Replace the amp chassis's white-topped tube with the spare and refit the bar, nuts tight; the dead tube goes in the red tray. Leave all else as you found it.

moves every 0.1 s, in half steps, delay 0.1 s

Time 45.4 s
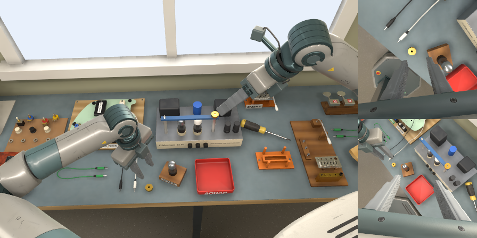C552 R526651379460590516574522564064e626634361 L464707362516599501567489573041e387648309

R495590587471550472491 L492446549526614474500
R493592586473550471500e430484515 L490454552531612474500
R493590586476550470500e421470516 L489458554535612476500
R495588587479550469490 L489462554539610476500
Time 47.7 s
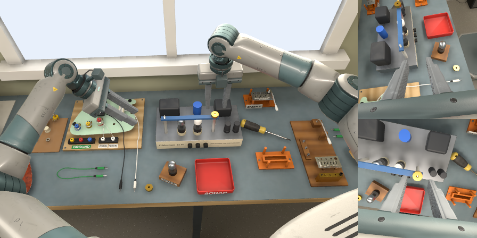C552 R524687409500600500600500506045e597632365 L456684395565576501502500400038e390650314

hold
hold
R501522498500526500500
R501544498500550500496
R501558498500554500500 L503498499
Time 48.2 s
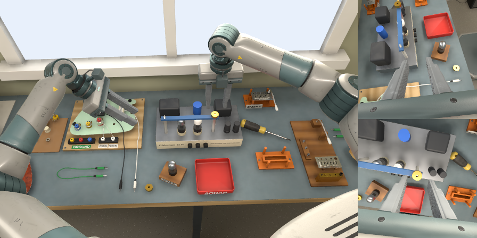C552 R524689409500600500600500500045e596634365 L456684395565576501502500400038e390650314

R503554499500542500500
R503548499500522500497
R501544498
R501528498
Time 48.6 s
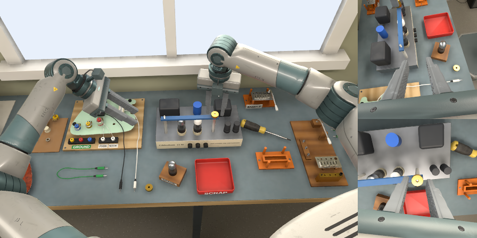C552 R524698409500600500597500477038e596639365 L456684395565576501502500400038e390650314

R502514496
hold
R503500497500500500462
hold
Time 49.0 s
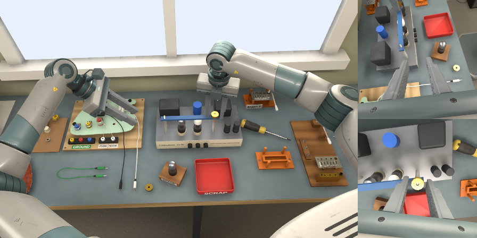C552 R524701409500600500597500477026e596640364 L456684395565576501502500400038e390650314

hold
hold
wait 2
R503498499500456500500
R503498499500410500500
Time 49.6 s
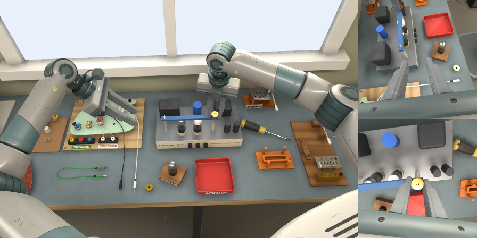C552 R524701409500600500598500481025e596640364 L456684395565576501502500400038e390650314

R501498498500374500500
R501498498502362501500
R501498498502358501500
R501498498500356500500
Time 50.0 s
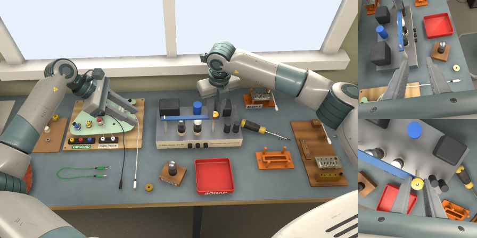C552 R524701409500600500585500552025e597638365 L457684395565576501502500400038e390650314

R501498498500356500500
R501498498500356500500
R501498498499356502500
R501498498499356502500
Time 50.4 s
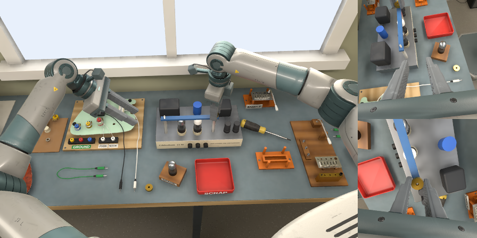C552 R524701409500600500520500598025e597636365 L457684395565576501502500400038e390650314

R502498496499358502500
R502498496500358500500
R502498496500358500500
R502498496500356500500
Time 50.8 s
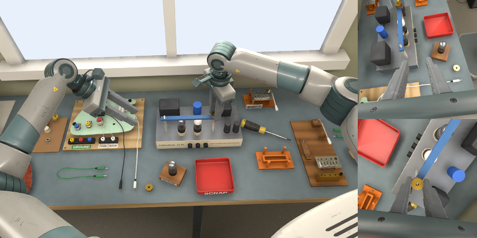C552 R524701409500600500443500582025e597634365 L456684395565576501502500400038e390650314

R500498496500356500500
R502498496500356500500
R502498496500356500500
R502498496500358500500
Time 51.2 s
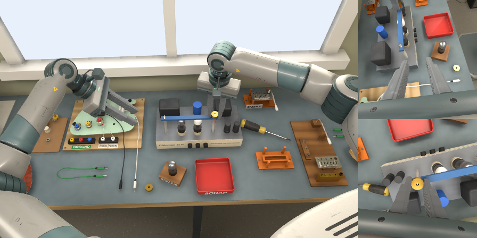C552 R524701409500600500401500514025e598633365 L456684395565576501502500400038e390650314

R502498496500358500500
R502498496500364500500
R502498496500402500500
R502498494500446500500
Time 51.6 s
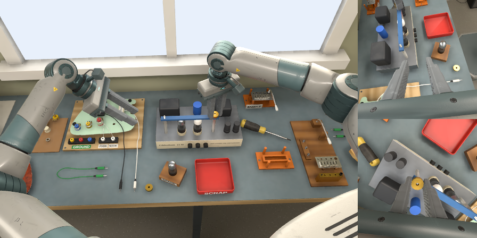C552 R524701409500600500418500443025e597631365 L456684395565576501502500400038e390650314

hold
hold
hold
hold
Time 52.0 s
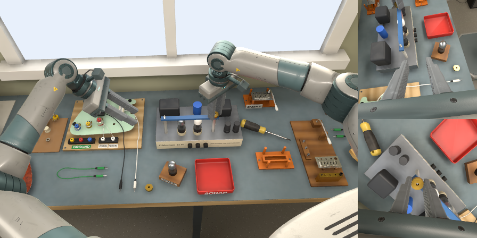C552 R524701409500600500424500436025e598631365 L456684395565576501502500400038e390650314

R502498496500500500511
hold
R503498497
hold
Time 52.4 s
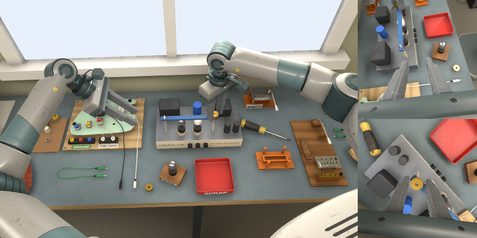C552 R523701409500600500424500435036e597631365 L456684395565576501502500400038e390650314

R503498497500526500500e491510500
R503498499500570500500
R502498496500610500500
R503498499500634500500
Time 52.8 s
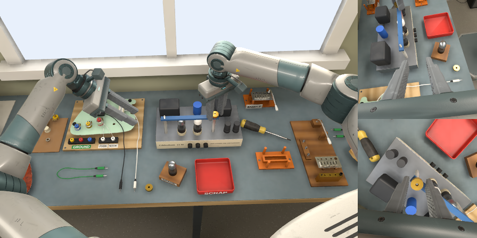C552 R524701409500600500408500461036e597633365 L456684395565576501502500400038e390651314

R502498496500642500500
R503498499500644500500
R502498496500644500500
R502498496500644500500
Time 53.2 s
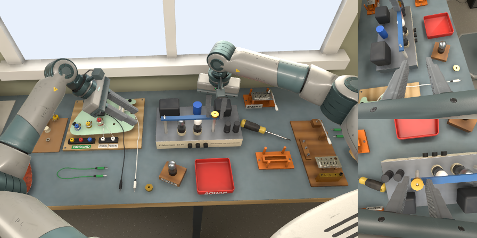C552 R524701409500600500408500540036e597633365 L456684395565576501502500400038e390651314

R502498496500644500500
R503498497500646500500e492514499
R503498499500646500500
R503498499500646500500
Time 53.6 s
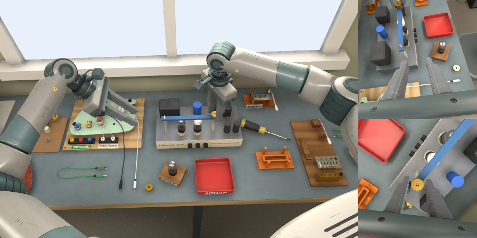C552 R524701409500600500468500595036e597635365 L456684395565576501502500400038e390650314

R501498498502644501500
R502498496502644501500
R502498496502644501500
R503498497500646500500
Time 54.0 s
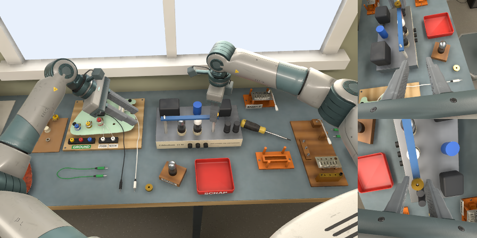C552 R523701409500600500547500588036e597636365 L456684395565576501502500400038e390650314

R503498497500646500500
R503498497500646500500e488522497
R501498498500644500500
R501498498500644500500
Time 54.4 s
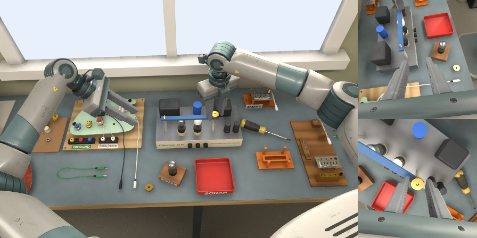C552 R524701409500600500597500524036e597639365 L456684395565576501502500400038e390650314

R502498496500644500500
R502498496500646500500
R503496497500646500500
R503498497500646500500
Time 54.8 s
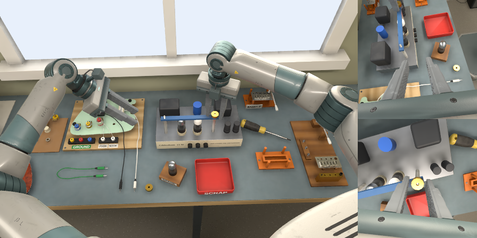C552 R524701409500600500583500445036e596642364 L456684395565576501502500400038e390650314

R503498497500644500500
R502498496500644500500
R501498498501620498500
R501498498501576498500
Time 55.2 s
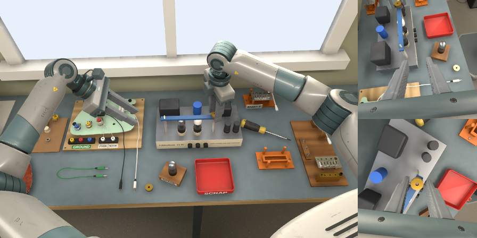C552 R524701409500600500518500402036e595644364 L456684395565576501502500400038e390650314

hold
R503498497500512500500
R503498497500502500464
hold
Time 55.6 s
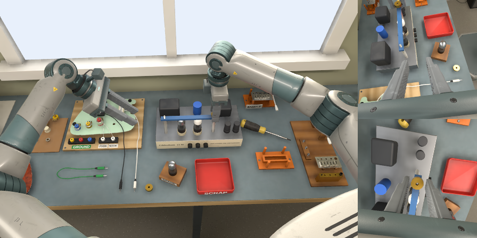C552 R523701409500600500503500400034e595645364 L456684395565576501502500400038e390650314

hold
hold
R503498497500476500500
R503498497500432500500
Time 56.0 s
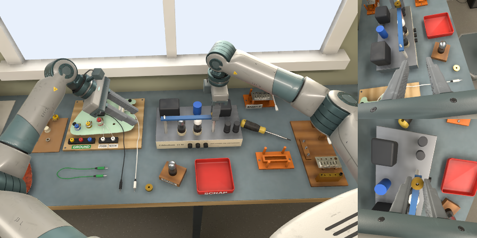C552 R523701409500600500506500400026e595644364 L456684395565576501502500400038e390650314

R503498497500390500500
R503498497500366500500
R503498497500358500500
R503498497500356500500
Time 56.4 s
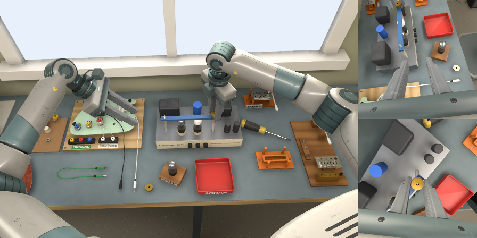C552 R524701409500600500559500419026e596643364 L456684395565576501502500400038e390650314

R503498497500354500500
R503498497500354500500
R503498499500354500500
R501498498500354500500
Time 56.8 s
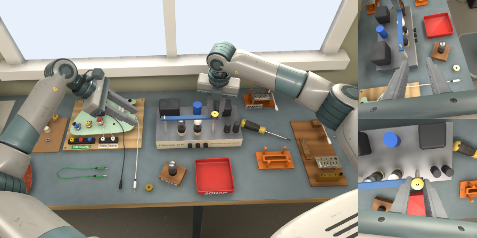C552 R524701409500600500600500499026e597639365 L456684395565576501502500400038e390650314

R501498498500356500500
R501498498500356500500
R501498498500354500500
R501498498500354500500e493494501
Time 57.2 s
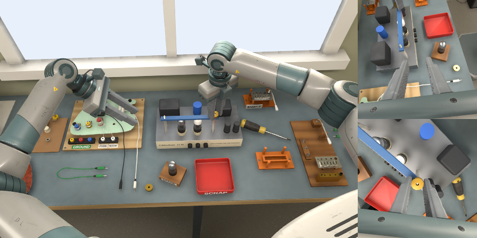C552 R524701409500600500568500573026e597637365 L457684395565576501502500400038e390650314

R501498498500354500500
R502498496500354500500
R502498496500354500500
R502498496500354500500
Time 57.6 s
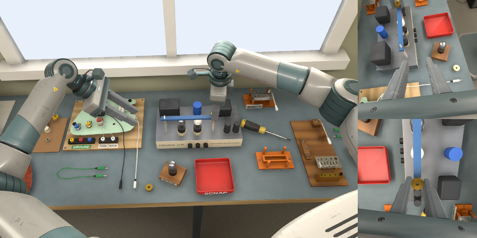C552 R524701409500600500492500600026e597635365 L457684395565576501502500400038e390651314

R502498496500354500500
R502498496500356500500
R502498496500356500500
R502498496500354500500
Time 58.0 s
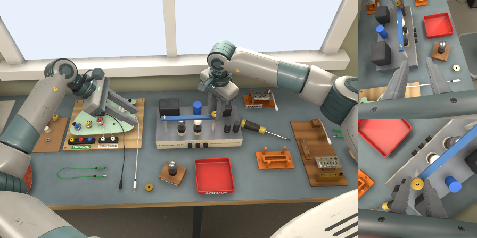C552 R524701409500600500421500562026e597633365 L456684395565576501502500400038e390651314

R502498496500354500500
R502498496500354500500
R502498496500354500500
R502498496500354500500
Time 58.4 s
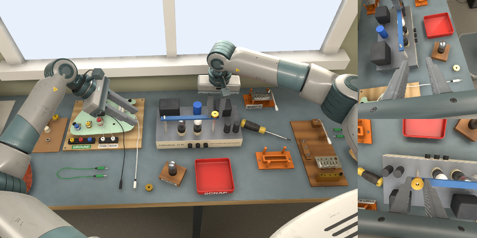C552 R524701409500600500401500483026e597632365 L456684395565576501502500400038e390651314

R502498496500380500500
R502498496500424500500
hold
hold
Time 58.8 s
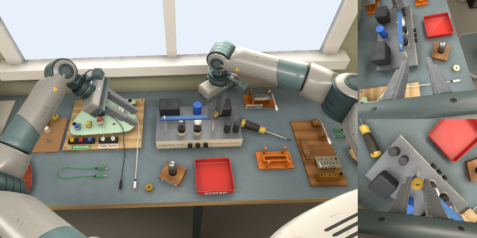C552 R524701409500600500423500436026e597631365 L456684395565576501502500400038e390651314

hold
hold
R502498494500500500510
hold
hold
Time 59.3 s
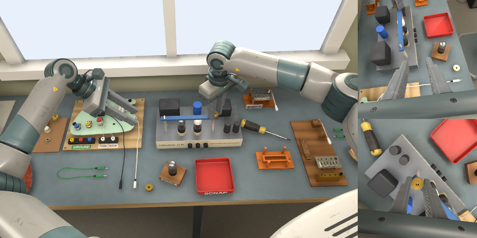C552 R523701409500600500424500435036e597631365 L456684395565576501502500400038e390651314

hold
R503498499500508500500
R503498499500546500500
R503498499500590500500
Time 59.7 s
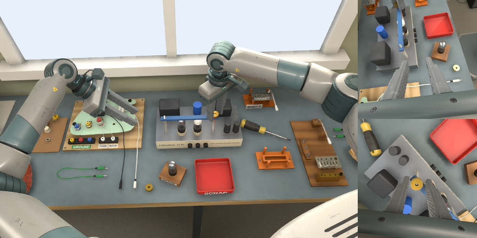C552 R524701409500600500423500437036e597631365 L456684395565576501502500400038e390651314

R503498497500624500500
R503498497500638500500e492518499
R503498497500644500500
R501498498502644501500
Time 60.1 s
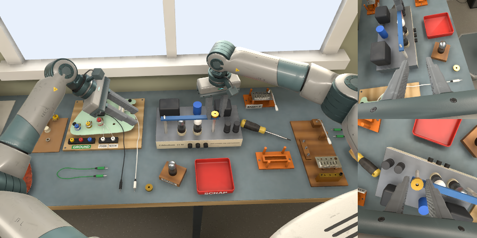C552 R524701409500600499400500499036e597633365 L456684395565576501502500400038e390650314

R501498498502646501500
R501498498500644500500
R503496497500646500500
R503498497500644500500
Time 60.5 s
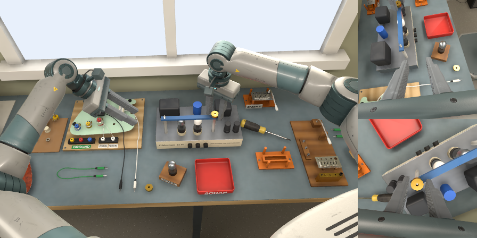C552 R524701409500600500431500573036e597635365 L456684395565576501502500400038e390650314

R502498496500646500500
R501498498502644501500
R501498498502646501500
R503498497502644501500
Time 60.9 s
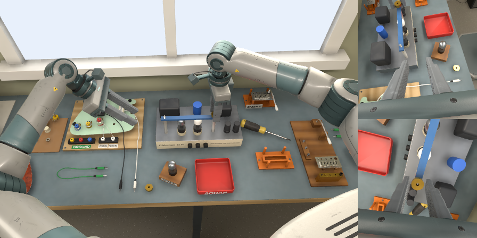C552 R524701409500600500507500600036e597636365 L456684395565576501502500400038e390650314

R503498497500646500500
R503498497500644500500
R502498496500646500500
R501498498500644500500
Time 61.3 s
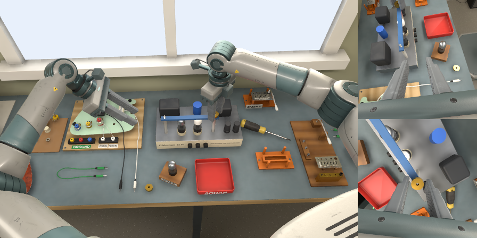C552 R524701409500600500578500562036e597638365 L456684395565576501502500400038e390650314

R501498498500646500500
R503498497500644500500
R502498496500646500500
R502498496502644501500
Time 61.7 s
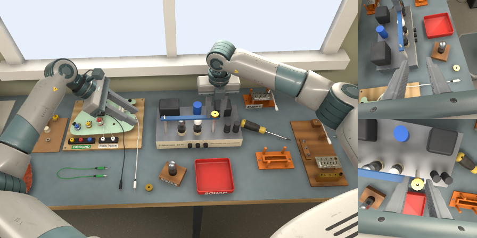C552 R524701409500600500599500484036e596639365 L456684395565576501502500400038e390650314

R502498496500646500500e488522497
R502498496500644500500
R503498497500646500500
R503498499500638500500
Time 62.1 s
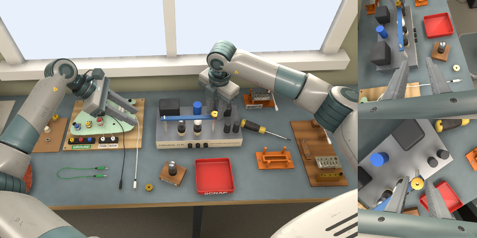C552 R524701409500600500555500417036e596643364 L456684395565576501502500400038e390650314

R503498497500600500500
hold
hold
R501498498500504500465
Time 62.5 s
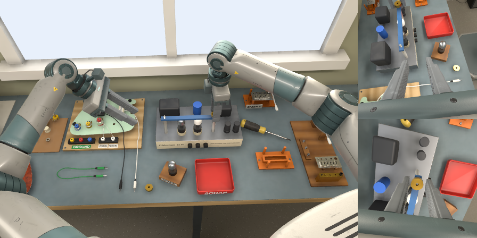C552 R524701409500600500505500400036e596644364 L456684395565576501502500400038e390650314

hold
R502498496
hold
R502498496500492500500
R502498496500454500500
